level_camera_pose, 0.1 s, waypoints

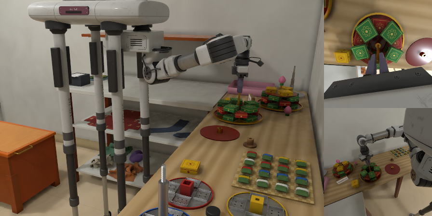R 379 337 1364, 0 100 -1, -10 -1 -100, 9. Base. Camera 479, 0 30 95, 100 -1 0
R595584591500600499490499400009 B500500500

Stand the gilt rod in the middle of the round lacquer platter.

R595585591500600499490499400000
